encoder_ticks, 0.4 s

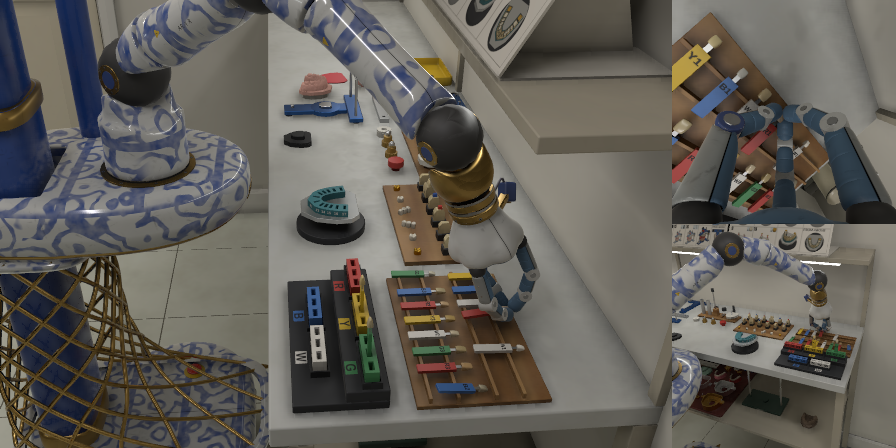R joints 41 51 -6 70 26 44 6, 570 -413 33, 38 -4 -93, 37 -91 18, 4, tips 0 -11 147, 7 4 145, -9 7 147. Torso joints 454. Base. Camera 285 -1126 596, 8 85 -52, 100 -8 0
2514,2623,1983,2849,2346,2553,2112,4,0,-11,147,7,4,145,-9,7,147,454,0,0,2048

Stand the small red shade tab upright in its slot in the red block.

2681,2546,2143,2997,2454,2495,1847,0,0,-8,146,6,3,145,-6,3,145,454,0,0,2048
